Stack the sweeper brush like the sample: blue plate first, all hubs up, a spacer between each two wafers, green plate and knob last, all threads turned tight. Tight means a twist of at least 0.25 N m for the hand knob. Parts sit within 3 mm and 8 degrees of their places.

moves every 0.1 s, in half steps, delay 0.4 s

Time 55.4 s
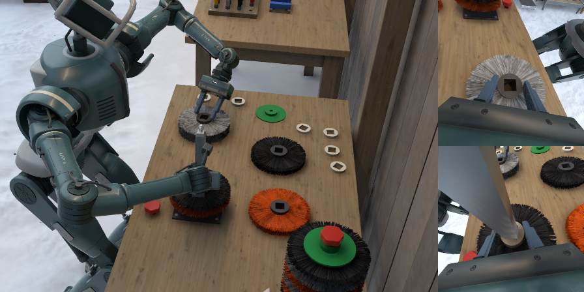C538 R496773557503567574600500497048e429726483 L497782650463567436413500550052e463726734

L500434474
R498496498 L500410464
R499494484 L499398454500498500500
R500488468 L499398450
R500478440 L499398444
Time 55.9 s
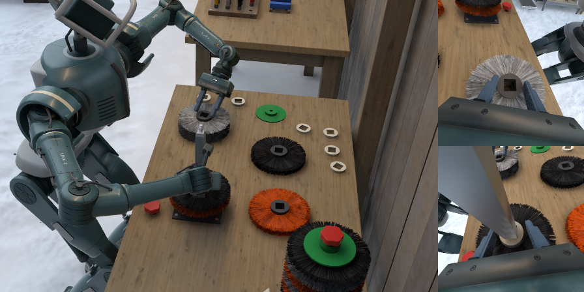C538 R496774557503567574600500497065e429726484 L497777648463567436413500549052e463726734

R499470418 L498402440
R500464402 L498406434500498500500
R502464398 L500408430
R504466396 L500412426498496500500
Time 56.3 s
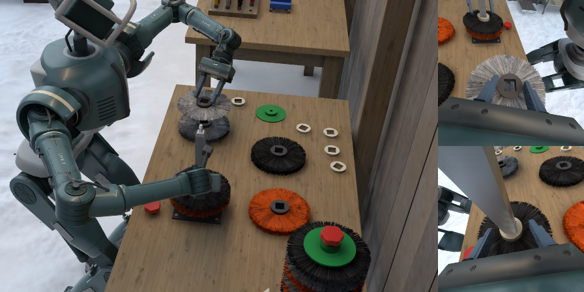C538 R496772553503567574600500497074e427726483 L497756639464567435412500548052e467722732

R504472396 L501416420
R504482398e502486500 L501424414498496500500e548438439
R506494403 L501430410500496500500e544434433
R506500426 L500438404500494500500e542438427
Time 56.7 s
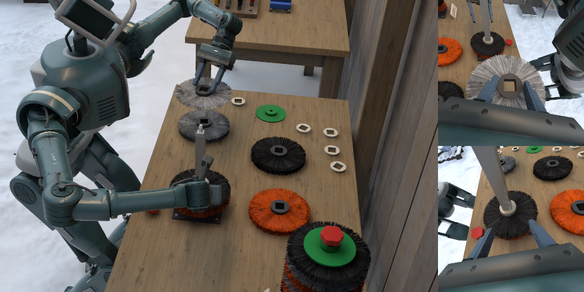C538 R496765532503567574600500496074e421724481 L497737625465568435412500547052e478714725

R503504452 L500444398498494500500e539444422
R501504478 L502456394498494502500e535448416
L502464394498494500500e529452410
R500502500 L501476390498492500500e525458406
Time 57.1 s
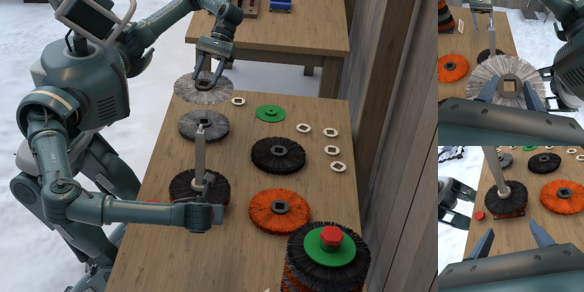C538 R497761511503566575600500496074e421722480 L497721606467568434411500545052e488701713

R500500500 L501484388498492500500e520464405
L501498390500490500500
L502508394500488500500
L503512420500490500500
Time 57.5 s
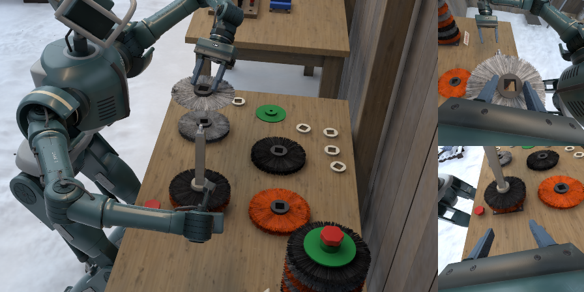C538 R497762507502567575600500497074e423722481 L497712584469567433409500541052e495690695

L503512448498492500500
L505508478
hold
L502500502
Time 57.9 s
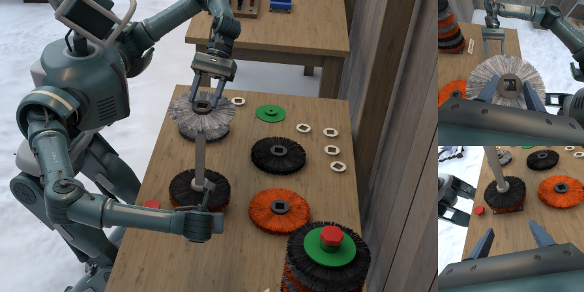C538 R497762507502567574600500497074e423722481 L497712561474567431406499534052e499683675

hold
L500500500
hold
hold
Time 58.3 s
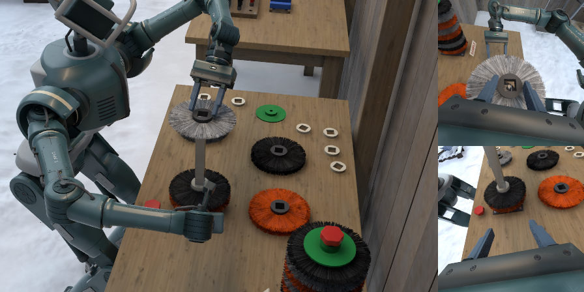C538 R497762507502567574600500497074e423722481 L498713556476567430405500532052e499683669

L498514498
L496530494
L496546494
L496554496
L498560498e508514498
L500568500
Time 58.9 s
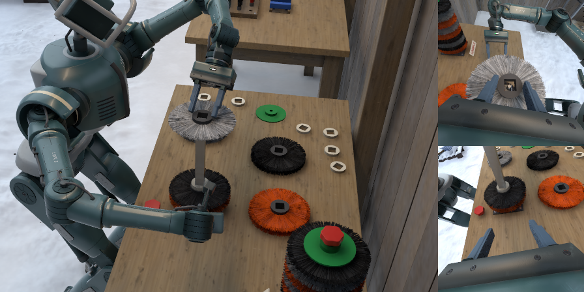C538 R497762507502567574600500497074e423722481 L498716556476567430405500532052e500683669

L500588500
L500602500
L500610500
L500610500
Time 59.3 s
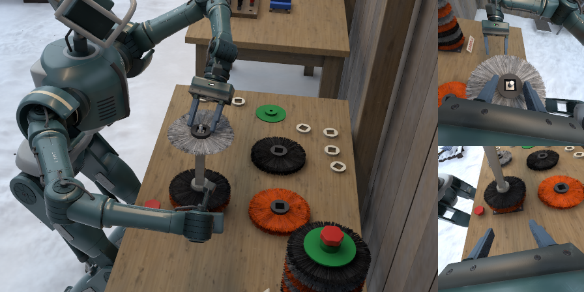C538 R497762507502567574600500497074e423722481 L497727555476567430405500532052e501686668

L500604500
L500592500500498500500
L500568500
L500542500
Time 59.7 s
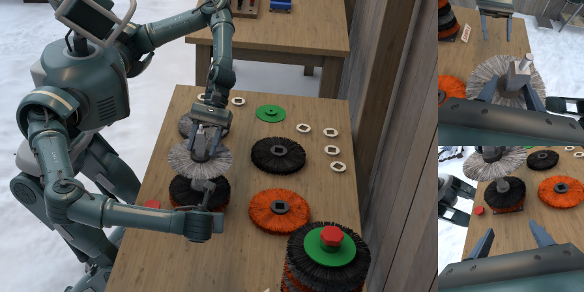C538 R497762507502567574600500497074e423722481 L497749555476567430405500532052e505694667

L502518500
L500504500
Le498492496
hold
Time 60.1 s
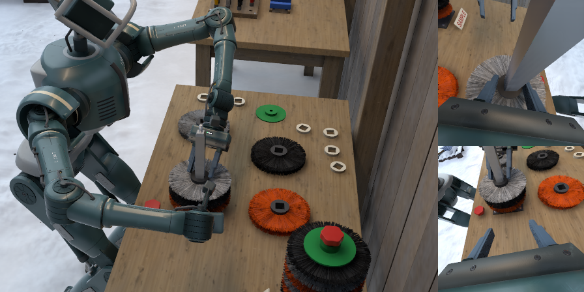C538 R497762507502567574600500497074e423722481 L497767555476567430405500532052e509703664

hold
L500500500500500500522
hold
hold
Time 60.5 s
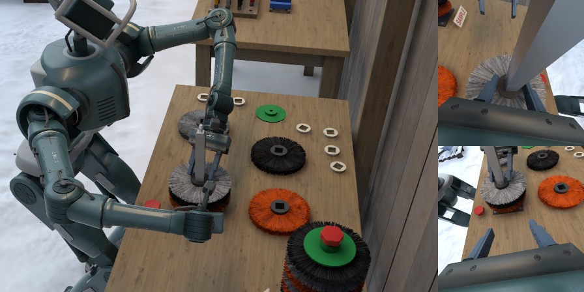C538 R497762507502567574600500497074e423722481 L497768555476567430405500532052e509703663

L500500500
hold
hold
L502498502
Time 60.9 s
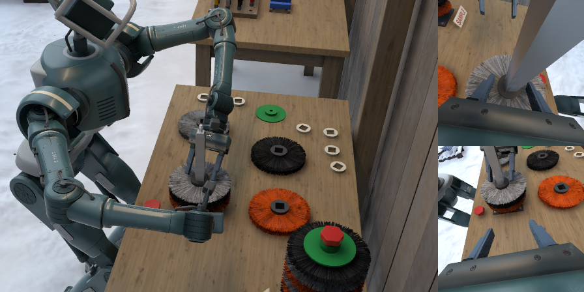C538 R497762507502567574600500497074e423722481 L497768555477567430405500532071e509703663

L505492514
L512486529
L527476550
L544470568500498500500
L564470574500492500500
L578478570500488500500
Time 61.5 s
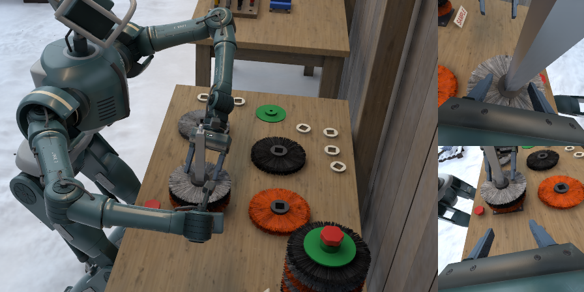C538 R497762507502567574600500497074e423722481 L498767556476567430405500532074e509703664

L590490561500486500500
L595500554500482500500e490514541
L601506552500478500500e490510535
L601510550500476500500
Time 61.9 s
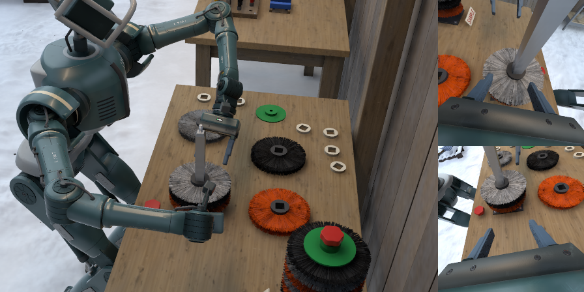C538 R497762507502567574600500497074e423722481 L508761571479567429404500528074e506705683

L601516548502474500500
L603520546502472500500
L603524544500468500500
L603528546500466500500
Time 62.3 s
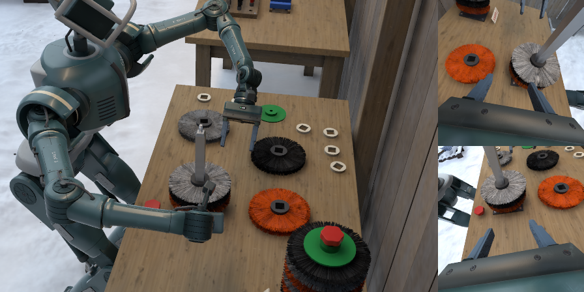C538 R497762507502567574600500497074e423722481 L526761581487567427401500517074e505707689

L601528546500466500500
L603530546500464500500
L599532546500462500500
L595532546502462500500e507504484
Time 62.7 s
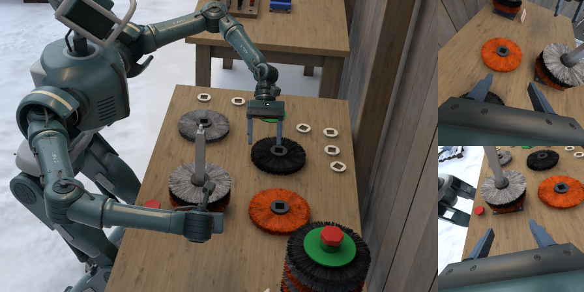C538 R497762507502567574600500497074e423722481 L547764591502567426400499497074e504711692

L593530547502464500500
L591528547500464500500
L591530549500462500500
L589526551500462498500
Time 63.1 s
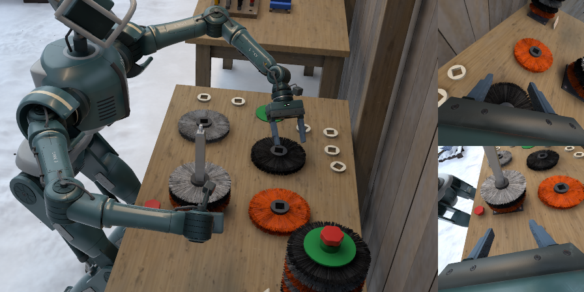C538 R497762507502567574600500497074e423722481 L568771601521567429404499471074e505715691

L585522549502464498500
L581520549502466500500
L560514537500474500500
L537508524500482500500
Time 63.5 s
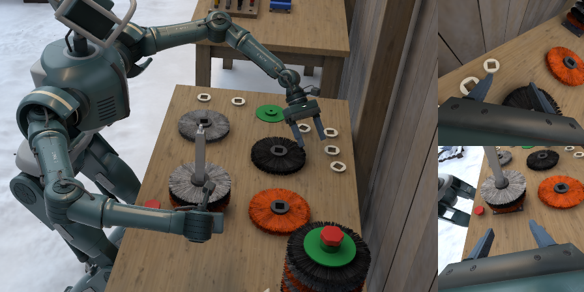C538 R497762507502567574600500497074e423722481 L587777611539567437415499447074e507717687

L519502511
hold
hold
L500500500
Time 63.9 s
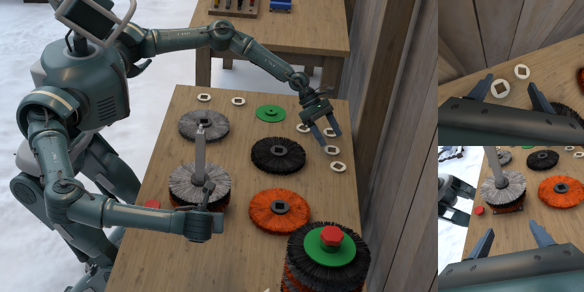C538 R497762507502567574600500497074e423722481 L603781621552567448430500429074e510722680

hold
hold
hold
L500510502
L500524506
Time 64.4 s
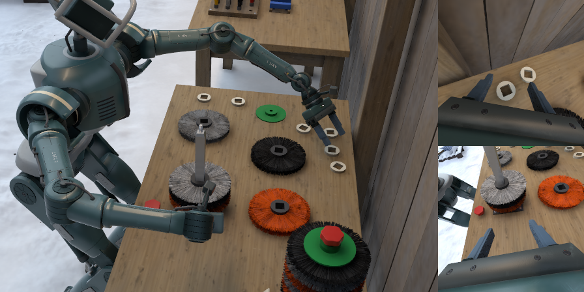C538 R497762507502567574600500497074e423722481 L606781622555567450432500426074e510722678

L500538506
L502544504
L502538502
L500528502500500500460
L500512500500500500460
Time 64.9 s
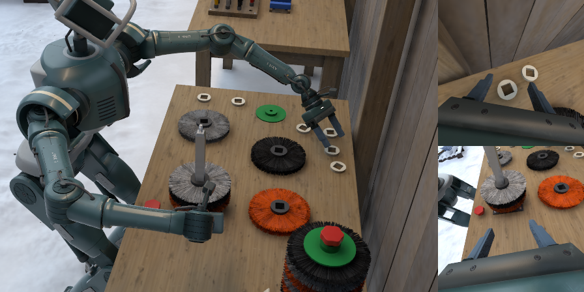C538 R497762507502567574600500497074e423722481 L606784623554567450432500427074e510724678

L500506500500500500460
L500502500500500500460
L500500500500500500460
L500500500500500500490
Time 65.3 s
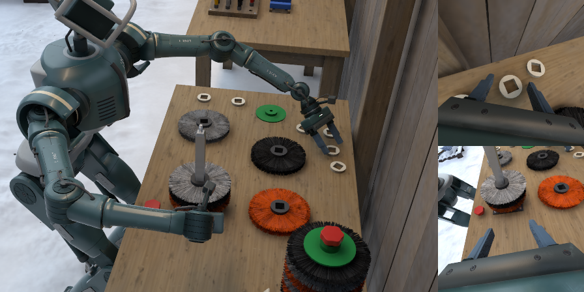C538 R497762507502567574600500497074e423722481 L606791624554567450432500427067e510730677

L500500500500500500490
L500500500500500500490
hold
hold
hold
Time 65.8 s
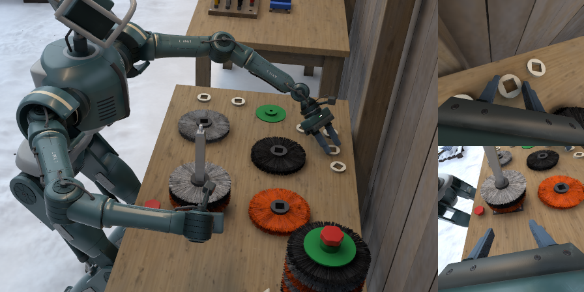C538 R497762507502567574600500497074e423722481 L606791623554567450432500427048e510730676

L494486496500506500500
L485468491500512500500
L471442480500524500500
L456422469500532500500
L442412461500536498500e492446533
L431412454498536500500
L425416450498536500500
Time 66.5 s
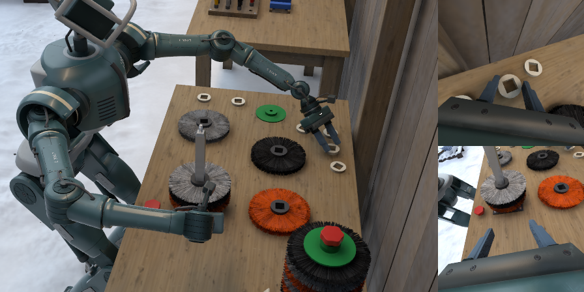C538 R497762507502567574600500497074e423722481 L605789623552567448429500429048e510728678

L423418450500534500500
L419422449500532500500
L417428447500532502500
L417430447500530502500
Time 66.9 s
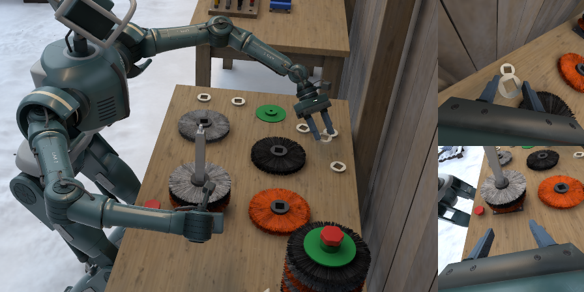C538 R497762507502567574600500497074e423723481 L593772615539567437415500448048e508718685

L417432447500530500500
L415436447500530500500e492464496
L413438445500530500500
L410440443500528500500
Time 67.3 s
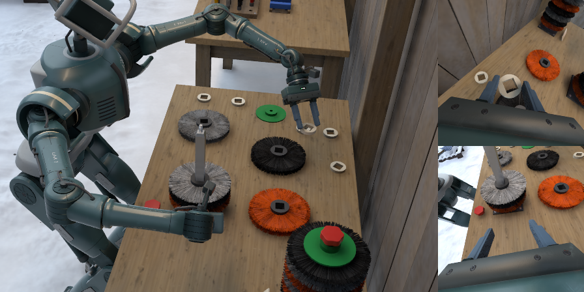C538 R497762507502567574600500497074e423723481 L577756604523567429405500469048e505710688

L410442443500528500500
L408442443498530500500
L409446445498530502500
L409450445500530502500
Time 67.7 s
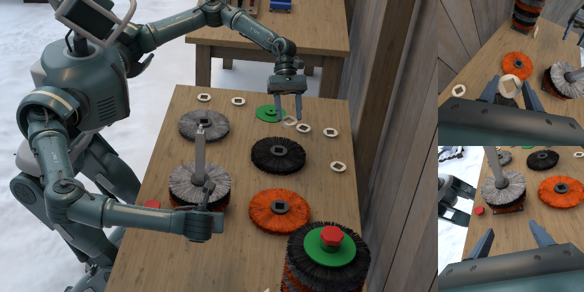C538 R497762507502567574600500497074e423723481 L559742593507567426400500490048e504702688

L408450443500532500500e500472462
L405452444500534500500e499472456
L403458444500534500500e501478452
L405464444498536500500e503486446
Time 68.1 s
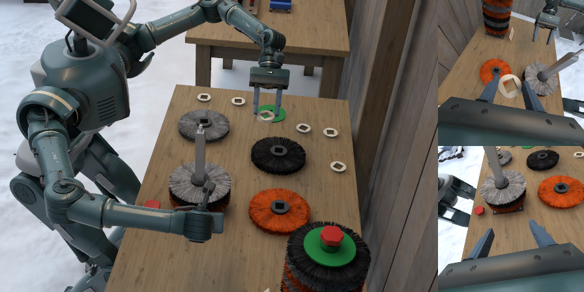C538 R497762507502567574600500497074e423723481 L540730581492567426401500511048e503697684

L405468446498538500500
L415480453500538502500
L426488460500536502500
L448496473498528500500
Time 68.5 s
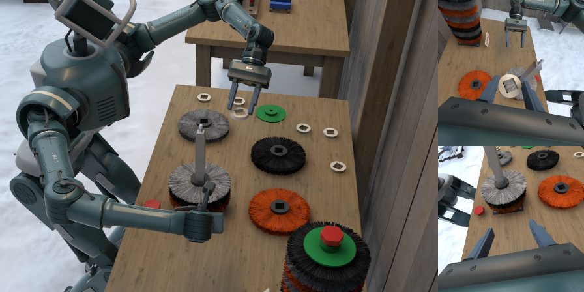C538 R497762507502567574600500497074e423722481 L520720569475567431406500534048e503692675

L467500484498518500500
L486502493500510500500
hold
L502500500500500500500
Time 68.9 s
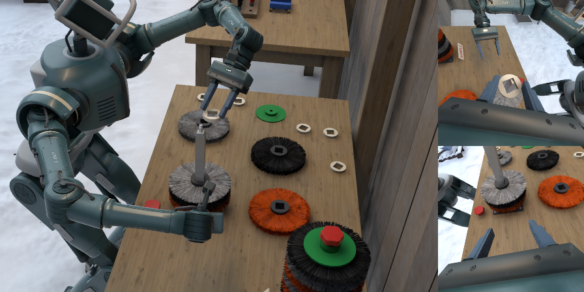C538 R497762507502567574600500497074e423723481 L502716559457567440419499558048e504691662

hold
hold
hold
L498514498
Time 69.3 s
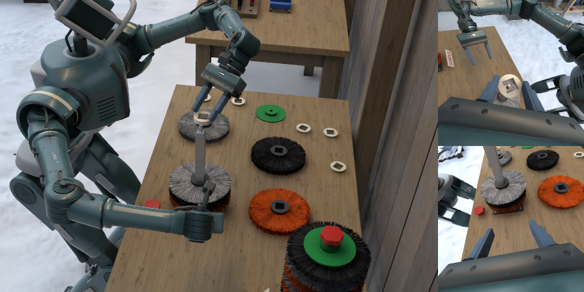C538 R497762507502567574600500497074e423723481 L497716556451567444424500565048e504692658

L494530494
L494544494
L496550496
L498556498e508518506
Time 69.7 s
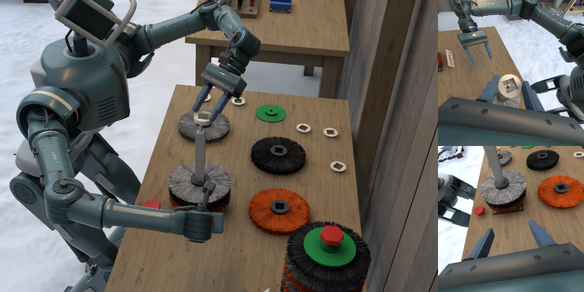C538 R497762507502567574600500497074e423723481 L498716556451567444424500565048e505692658

L500562498e508520506
L500580500e510530505
L502596500e514544501
L502604500e514548501
